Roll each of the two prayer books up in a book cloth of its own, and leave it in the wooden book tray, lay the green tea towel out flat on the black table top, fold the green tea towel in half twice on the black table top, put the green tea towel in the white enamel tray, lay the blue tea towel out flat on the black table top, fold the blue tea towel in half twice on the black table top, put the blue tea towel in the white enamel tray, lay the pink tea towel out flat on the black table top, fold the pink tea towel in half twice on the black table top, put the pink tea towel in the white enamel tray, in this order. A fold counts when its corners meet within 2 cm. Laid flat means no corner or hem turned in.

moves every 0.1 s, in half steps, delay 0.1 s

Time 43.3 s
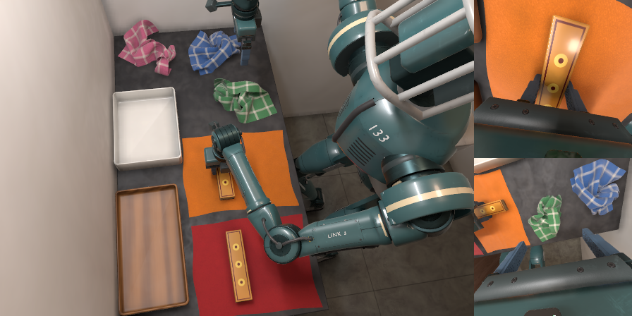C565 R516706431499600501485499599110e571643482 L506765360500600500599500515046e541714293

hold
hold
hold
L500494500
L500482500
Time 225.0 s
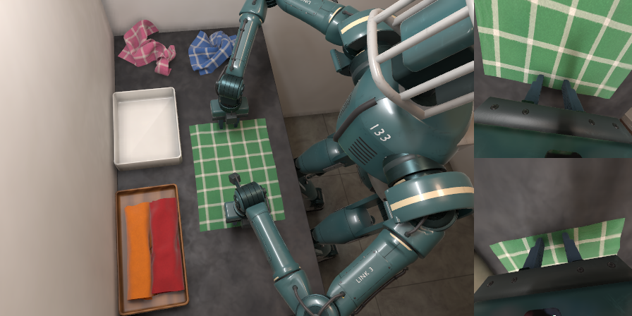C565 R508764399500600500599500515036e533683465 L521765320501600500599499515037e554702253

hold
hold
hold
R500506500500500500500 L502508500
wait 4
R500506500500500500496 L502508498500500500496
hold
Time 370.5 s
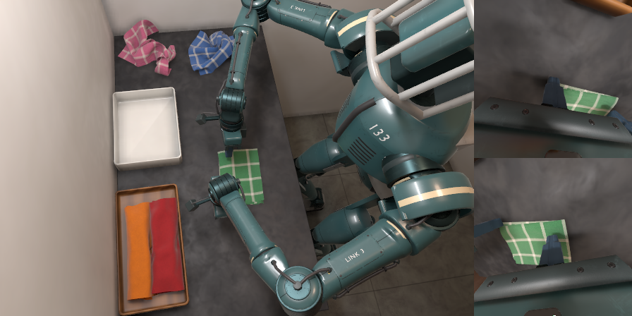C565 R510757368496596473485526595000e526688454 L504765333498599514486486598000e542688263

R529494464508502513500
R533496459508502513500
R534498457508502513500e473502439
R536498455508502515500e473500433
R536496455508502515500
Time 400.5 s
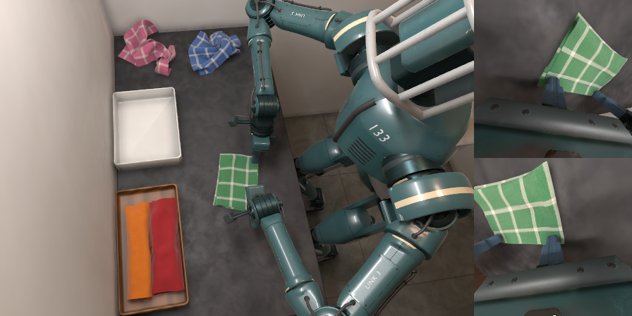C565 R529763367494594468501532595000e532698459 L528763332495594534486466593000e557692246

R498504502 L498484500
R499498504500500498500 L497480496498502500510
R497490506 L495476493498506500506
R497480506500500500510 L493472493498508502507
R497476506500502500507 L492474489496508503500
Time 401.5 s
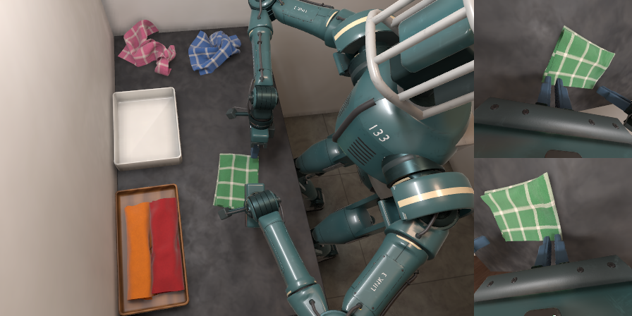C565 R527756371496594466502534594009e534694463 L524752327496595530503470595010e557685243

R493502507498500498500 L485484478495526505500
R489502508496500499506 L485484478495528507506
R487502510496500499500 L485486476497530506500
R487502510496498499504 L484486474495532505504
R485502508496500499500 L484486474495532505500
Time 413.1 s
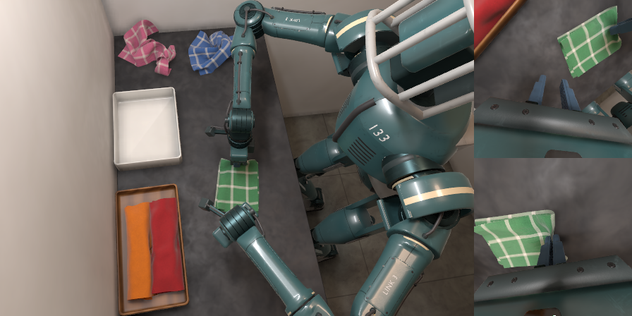C565 R515762364500599486502514599003e522693445 L513742310503597522572482567029e560678241

R497484496
R499482496
R499476494
R499472494
R499468492
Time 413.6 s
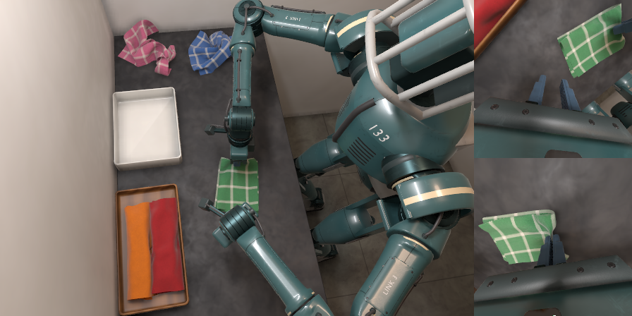C565 R515757363500599486502514599003e521690444 L513742310503597522572482567029e560677241

R499464490
R499460490500498500500
R499458490
R497456490
R497458492500498500500
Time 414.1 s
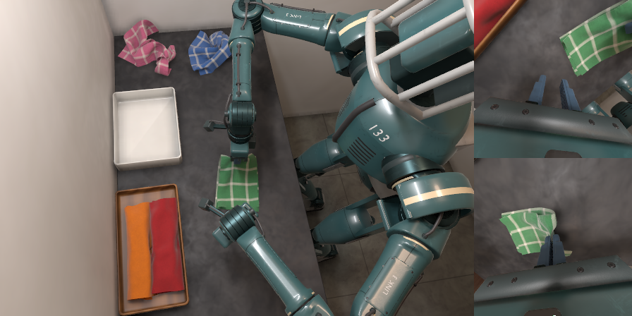C565 R514745360500599486501514599003e520686442 L513742310503597522572482567029e560677241

R497458492
R495458493
R495460495500498500500e495472493
R495464497e497476494
R492464497500498500500e497478496
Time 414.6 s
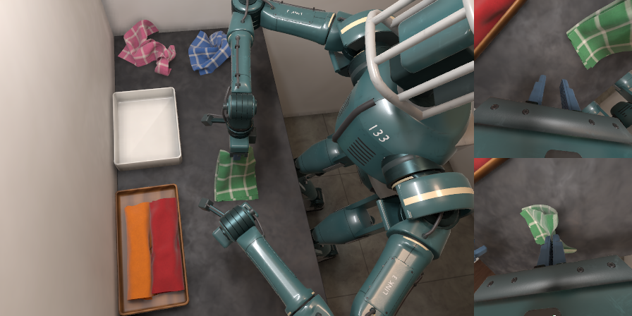C565 R514735359500599486499514599003e519680441 L513742310503597522572482567029e560678241

R488464498e499482496
R486466498500498500500 L500502500
R479462497498496502500
R476464499
R471462498498498500500
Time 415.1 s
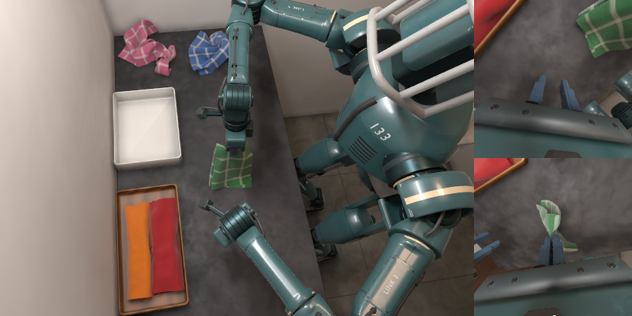C565 R509724358500599485497515599003e518675440 L513742310503597522572482567029e560677241

R471464496498496500500
R469466496
R467470496498498502500
R467474496498496502500
R467480498498496502500
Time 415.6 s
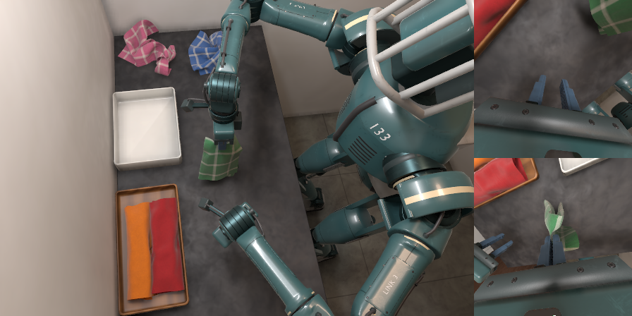C565 R501716357500599484494516598003e518672438 L513742310503597522572482567029e560677241

R467488498
R467492496498498502500
R467494496
R465496497496498503500
R463496497
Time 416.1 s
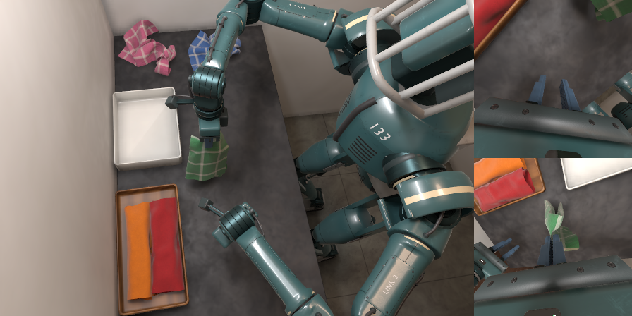C565 R491713357499598482491518598003e517671436 L513742310503597522572482567029e560677241

R461496497496498503500
R459496498
R457498496498498502500
R455498496498498502500e495496480
R455498498496498503500e496494482
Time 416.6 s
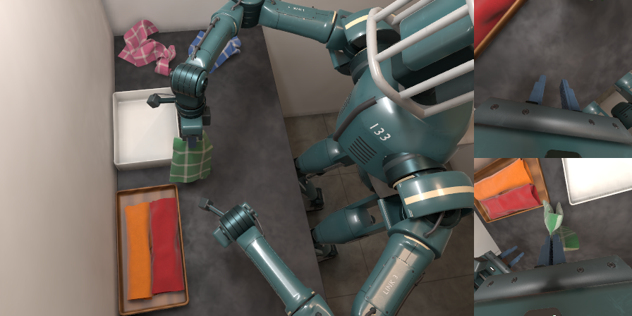C565 R480712356498598480489520597003e516671432 L513742310503597522572482567029e560677241

R457496498496498503500e498496486
R457496498497498505500
R457496496
R457498496498498502500
R457498498496498503500
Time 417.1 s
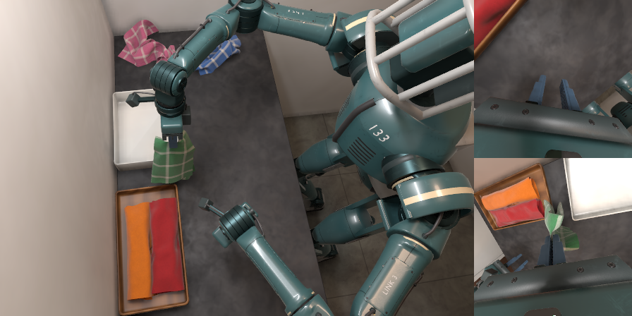C565 R470711355496597477487522597003e515671426 L513742310503597522572482567029e560677241

R461498497
R463498497498500502500
R465498497499500504500
R469498498497498505500
R474498500
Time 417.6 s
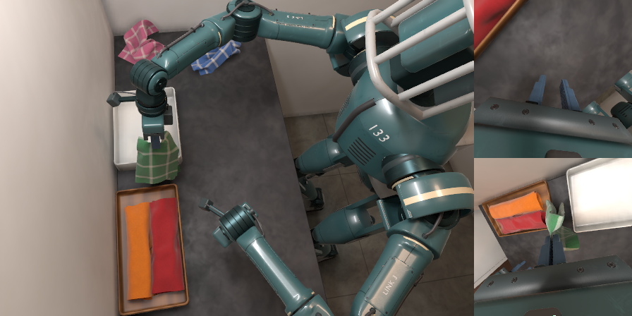C565 R459711354494597475486524596003e514671420 L513742310503597522572482567029e560677241

R476500499
R480498499
R486498498498500502500
R492498499
hold
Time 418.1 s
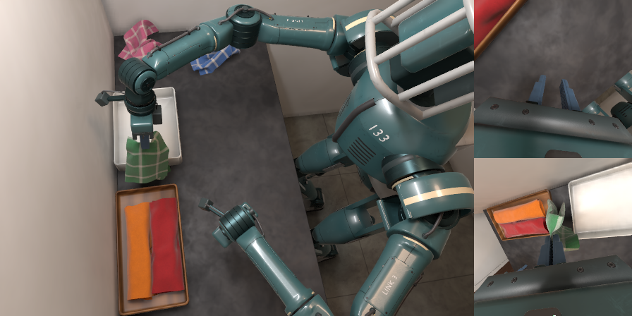C565 R454710353493596473485525595003e514671416 L513742310503597522572482567029e560677241

hold
hold
hold
hold
hold
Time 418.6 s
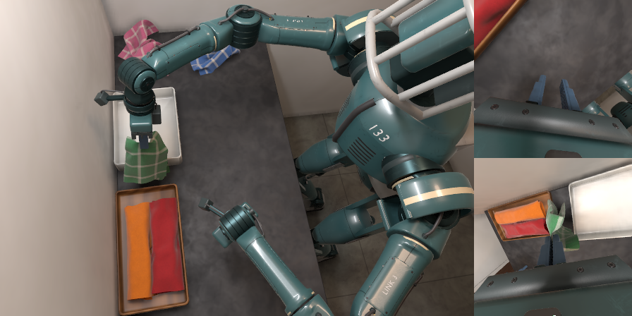C565 R454710354493596473485526595003e514671416 L513742310503597522572482567029e560677241

hold
hold
hold
hold
hold
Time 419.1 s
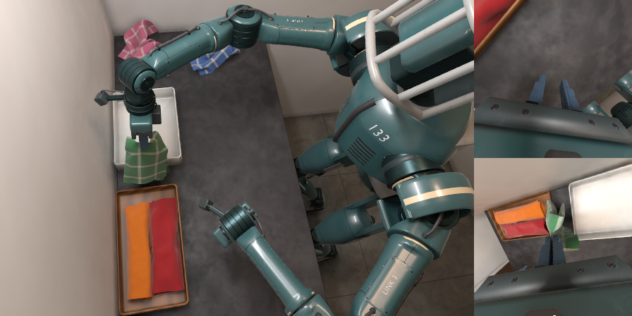C565 R454710354493596473485526595003e514671416 L513742310503597522572482567029e560677241

hold
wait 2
R499504504
R499506510
R498508516498498498500
R496508519
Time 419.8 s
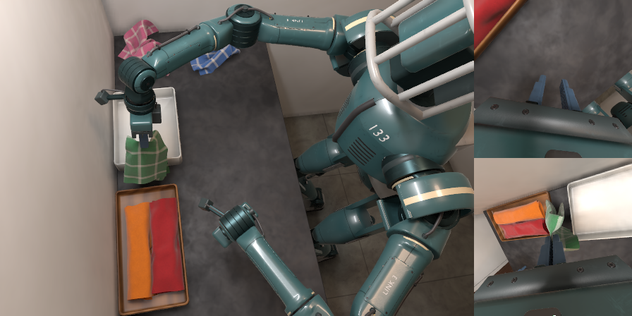C565 R454711356494596473484526595003e514672418 L513742310503597522572482567029e560677241

R496510519498500498500
R497512521498500498500
R497512525496500499500
R497512525
R496512527496500501500e504502528
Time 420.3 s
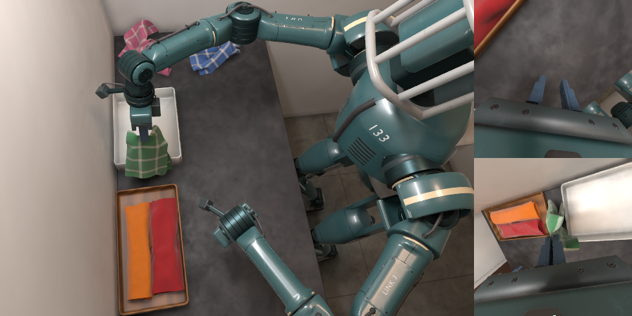C565 R453714362495595470485529594003e514674423 L513742310503597522572482567029e560677241

R496514527496500501500
R496516531494500499500
R495518535494498499500
R493518537494498499500
R495518535494500499500
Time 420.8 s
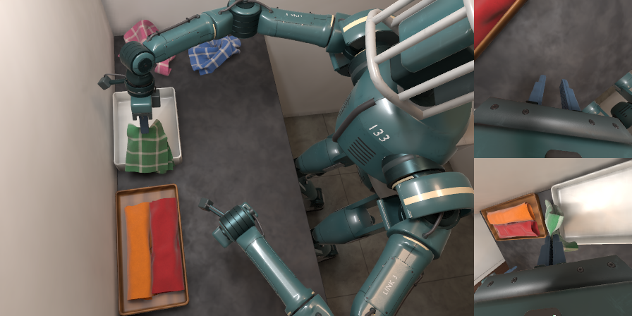C565 R451719371495594465484534593003e516677431 L513742310503597522572482567029e560677241

R495520535494500499500
R495520535494500499500
R494522533494500499500
R496524531
R496526531496500501500
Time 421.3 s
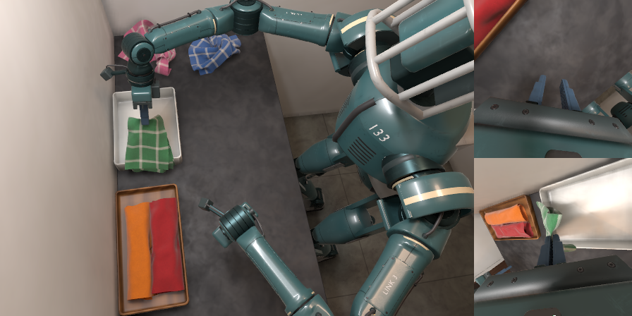C565 R450725380496592460484539591003e517681437 L513742310503597522572482567029e560677241

R496530529496500501500
R494530529496500501500
R496530529496500501500
R496530527
R495530525498500502500
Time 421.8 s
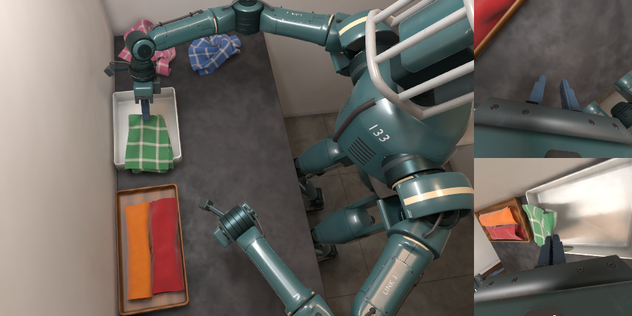C565 R448734388496590457484542590003e519686441 L513742310503597522572482567029e560677241

R497530523
R497532521
R497534521
R497534521500500502500
R497534521e505506507
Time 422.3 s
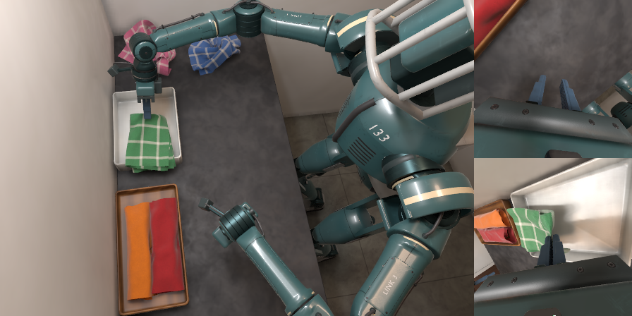C565 R447742393494590457483542589003e521690443 L513742310503597522572482567029e560677241

R496530517502502502500
R498522512
R499518510
hold
hold
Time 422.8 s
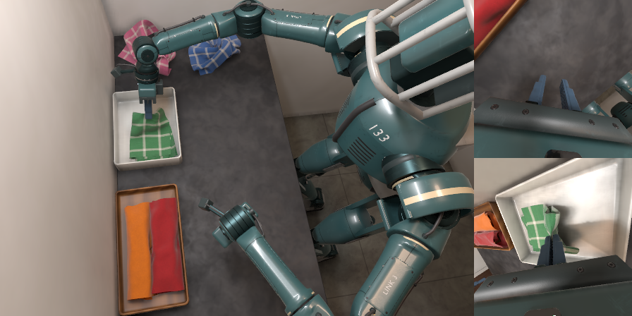C565 R447747397493591458484541590003e521691443 L513742310503597522572482567029e560677241

R500500500
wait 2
R500504502
R499506506502500502500
R497508508
R497506510
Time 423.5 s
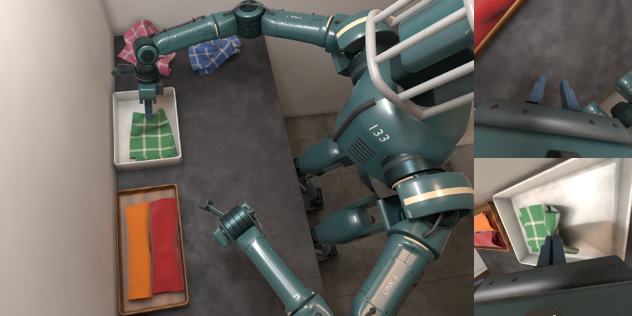C565 R446749398493591459484539590003e521692443 L513742310503597522572482567029e560677241

R497506508
R497508510502500500500
R499508508
R499508508502500502500
R497506510
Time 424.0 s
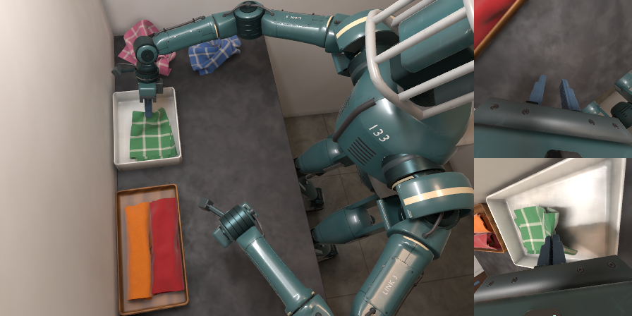C565 R446750400493591460484539591003e521692443 L513742310503597522572482567029e560677241

R497506510
R497508508502500500500
R499508506
R499508508502500502500
R497508510502500502500
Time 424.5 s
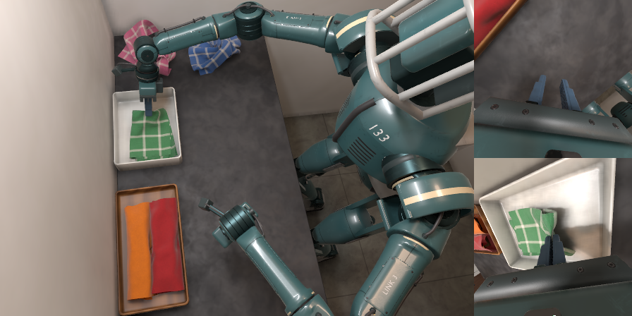C565 R445752402492592461483537591003e522693443 L513742310503597522572482567029e560677241

R497508510
R499508508502500500500
R499508508504500499500
R497508508
R497508508504500501500
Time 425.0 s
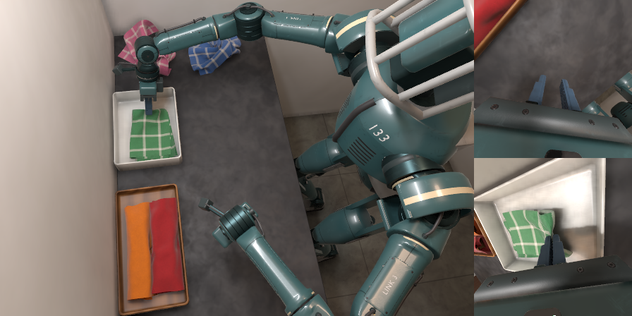C565 R445755405492593464483534592003e521693442 L513742310503597522572482567029e560677241

R499510508504500501500
R499510508504500501500
R497508508504500501500
R497508508504500501500
R497510508504500499500
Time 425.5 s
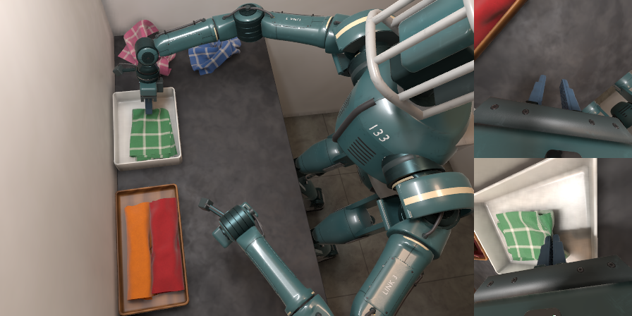C565 R444757407490594468483531594003e521694442 L513742310503597522572482567029e560677241

R499510508506500499500
R499510508506500501500
R499508506504500501500
R499506506504500501500
R499504504
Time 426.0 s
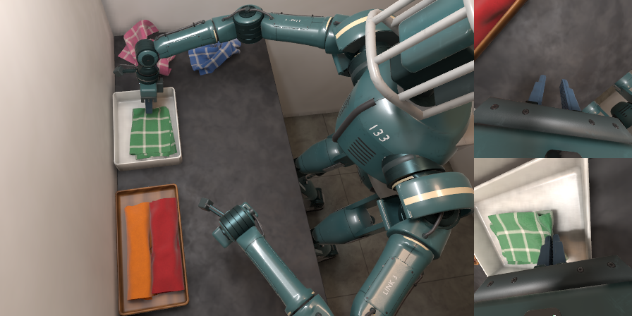C565 R444760409490595471483527595003e521694441 L513742310503597522572482567029e560677241

R498502502
hold
hold
hold
R501492494
R503486490500502500500
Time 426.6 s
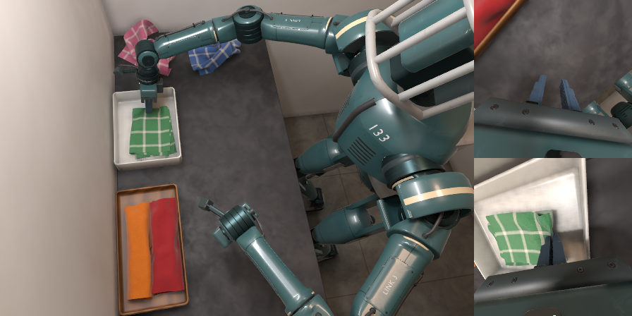C565 R444760410490596472483526595003e521694441 L513742310503597522572482567029e560677241

R502480486
R502476484
R504472481
R503468479500500498500
R503466479
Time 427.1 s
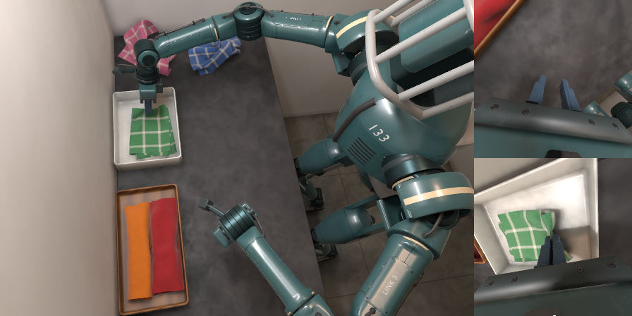C565 R444753405490596472484526595003e521692442 L513742310503597522572482567029e560677241

R505466475
R505466477 L500500502502500500500
R505464477e496480501 L499502506502500502503
R505462475e496478499 L497504510505502503500
R505460475502500500500e495476497 L498504516507502505500
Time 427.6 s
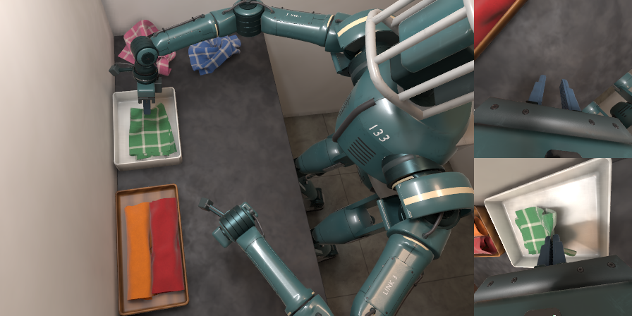C565 R446744399490596472484526595003e520687442 L513742311502597524572482567029e560678241

R506458471504500499500 L497504521509502507500
R506454469504500499500 L495506525511502509505
R508454469506500497500 L496508527513502508500
R508452469506500497500 L496508529516502510500
R508450471506500499500 L494506531516502512500
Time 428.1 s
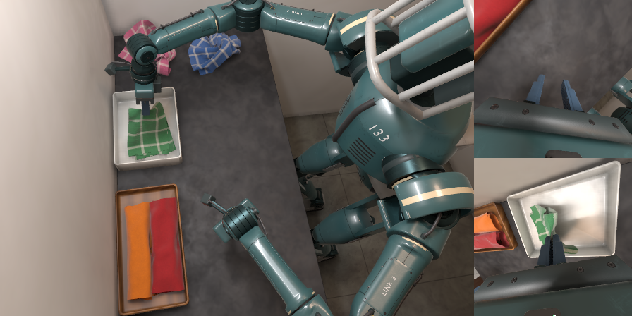C565 R448732391491597476484522596003e518680439 L512744318496594533575480564034e561681240

R508452473506500499500 L495506535516504512504
R507454477506500499500 L495508535516504512500
R507454481506500497500 L494508533516502512500
R510452484506498497500 L494506531516502512500
R511452488506496499500 L494504531516502512504
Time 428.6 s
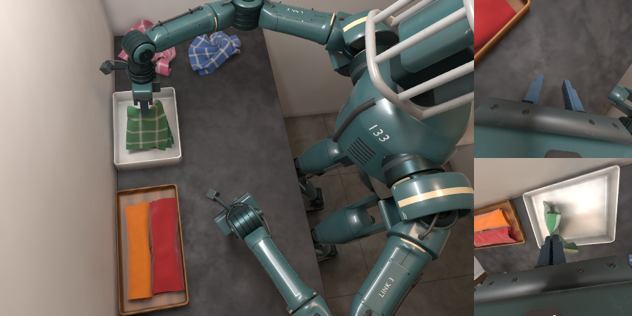C565 R450719384493598482484517597003e516674434 L511746327487587547578480559038e561686240

R513452490506492499500 L496502529514502510500
R515450492506488499500 L498502527514502510500
R517452494506486499500e501466494 L497500525514502510500
R520458495508484499500 L497500523512502511500
R520468497506482499500 L497498521511502509500
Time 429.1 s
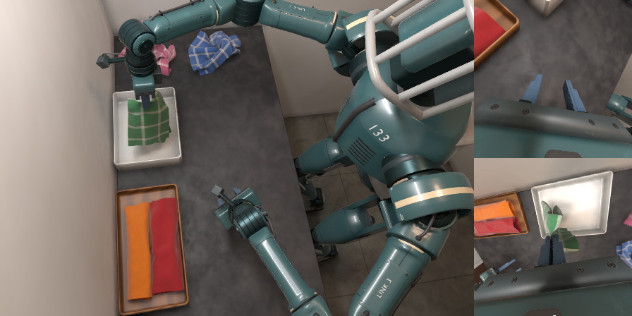C565 R455705382495599487473511596003e517666432 L509746335479578559582481555042e562690240

R520478497504480497500 L499498522511502509504
R522486499504480499500 L497498523512502511500
R524492499504478499500 L499496522514502510500
R526494500504474499500 L499496520513502508500
R529496502504472499500 L499496520511500509503
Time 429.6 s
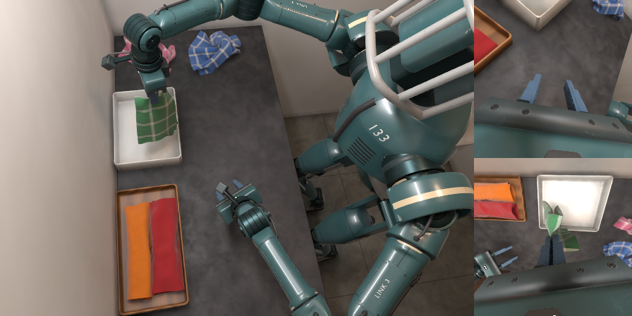C565 R460701382497599490457508590003e517665434 L509746340474570567584482551046e563694241

R531496502502470500500 L499494520512500511500
R531496502502468500500 L501494520512502511500
R533496504502466500500 L500494518512502511500
R535496503502464500500 L498494518512502511503
R537498503502462500500 L500494516511500509500e501508504
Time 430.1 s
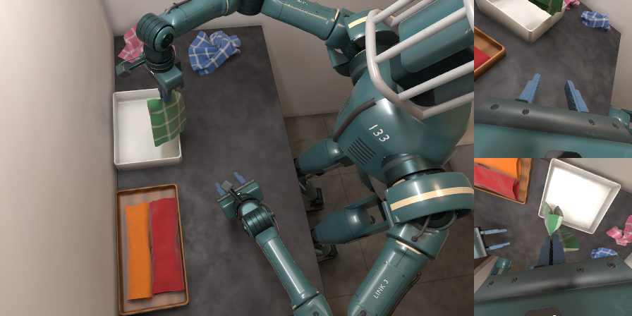C565 R470700383499600492429505570003e519665440 L509744346468558575586485548052e564697241

R536498501502462500500 L500494516511500509500
R535498503500462502500 L500494516512502511500
R535498503500462502500 L500494514512502511503
R533498504502462500500e508496517 L502494514512500511500
R533500502502464500500 L502494514512500511500
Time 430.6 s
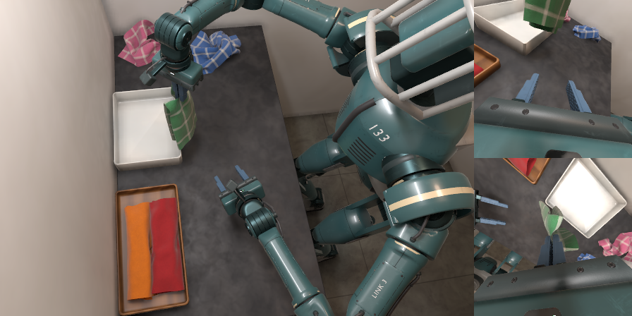C565 R479699383500600494409503541003e521666445 L509742350464547581588488546055e565701242

R531498502502466500500 L504492514512500511500
R529498502502466502500 L504488514514500512503
R527500502500466502500 L504488512514500512500
R527500502502466500500 L504488512514500512500
R527500502502466500500 L506486513514502512500
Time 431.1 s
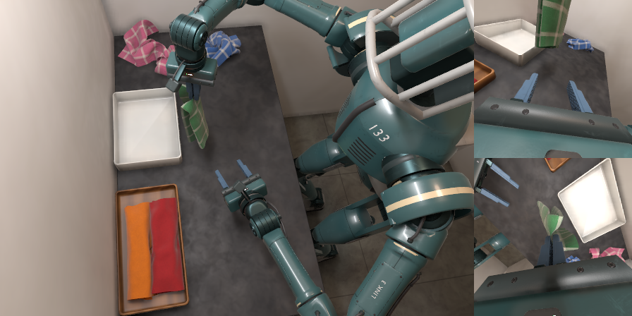C565 R487699384501600496400501510003e522666448 L509739354459532585589492545058e568707242

R528500500502466502500 L508488513514502512504
R529500502502464502500e505496509 L506488511514500512500
R527500502502464500500e508488511 L506488511512500513500
R524500501502466500500e507486509 L505486509512500511500
R522500501502468502500e505494507 L505488509512500511500
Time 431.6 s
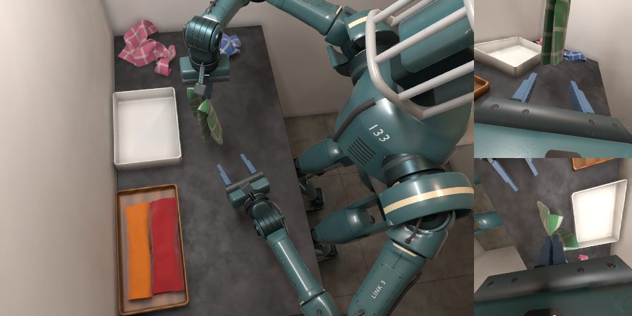C565 R494699385500600498403500477003e524665451 L511736357457517589590497544062e571711243

R520498501502472500500 L505490509509500509500
R516498502502476500500e505494507 L505492507509500507503
R514500502502480500500e505492505 L503494506507500505500
R510500501502486500500 L503496504505498505500
R506500501500492500500
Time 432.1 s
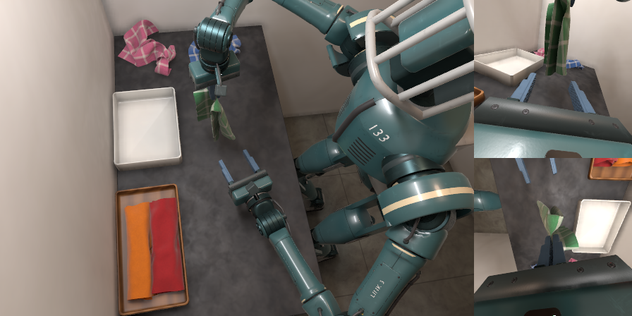C565 R499699385500600500410500457003e525663452 L512734358455508589589500545065e573715245

R502500500 L500498500
R500500500500500500500
L500500500
hold
hold
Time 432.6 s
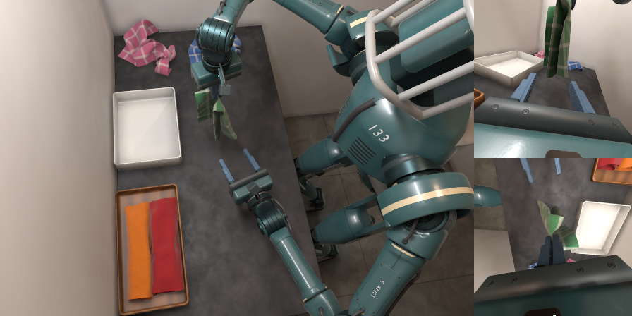C565 R499699385500600500410500456003e525664452 L512733358455507589589500545065e573716245

hold
hold
hold
hold
hold
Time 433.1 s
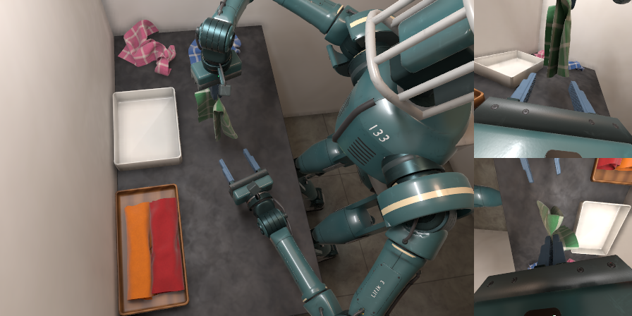C565 R499699385500600500410500456003e525664452 L512733358455507589589500545065e573716245

hold
hold
hold
hold
hold
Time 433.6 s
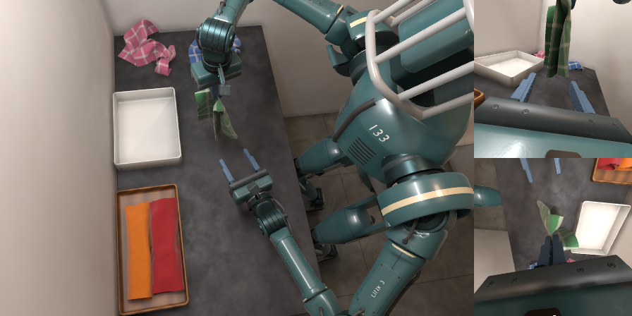C565 R499699385500600500410500456003e525664452 L512733358455507589589500545065e573716245

hold
hold
L499498504502502500507
L497498510502502502519
L496498515504500501500
